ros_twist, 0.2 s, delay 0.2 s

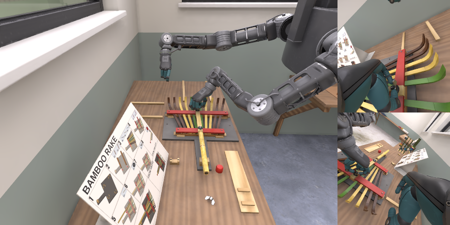R 665 -153 180, 0 0 -100, 0 100 0, 25, tips 16 19 106, 16 75 108, 6 43 74, -10 40 66. L 493 -51 45, 0 0 -100, -88 -47 0, 7, tips 17 -31 106, 18 -63 107, 6 -44 74, -10 -40 66. Base. Camera 621 937 650, 3 -84 -54, -100 -4 0

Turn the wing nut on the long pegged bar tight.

right_twist: {linear: {x: 0.000, y: 0.000, z: 0.000}, angular: {x: 0.00, y: 0.00, z: 0.00}}
right_gripper: {position: 0.025}
right_thumb: {thumb_x: 0.000, thumb_y: 0.000, thumb_z: 0.000}
right_index: {index_x: 0.000, index_y: 0.000, index_z: 0.000}
right_middle: {middle_x: 0.000, middle_y: 0.000, middle_z: 0.000}
right_ring: {ring_x: 0.000, ring_y: 0.000, ring_z: 0.000}
left_twist: {linear: {x: 0.006, y: 0.000, z: -0.001}, angular: {x: -0.02, y: 0.00, z: -1.82}}
left_gripper: {position: 0.007}
left_thumb: {thumb_x: 0.000, thumb_y: 0.000, thumb_z: 0.000}
left_index: {index_x: 0.000, index_y: 0.000, index_z: 0.000}
left_middle: {middle_x: 0.000, middle_y: 0.000, middle_z: 0.000}
left_ring: {ring_x: 0.000, ring_y: 0.000, ring_z: 0.000}
cmd_vel: {linear: {x: 0.000, y: 0.000}, angular: {z: 0.00}}
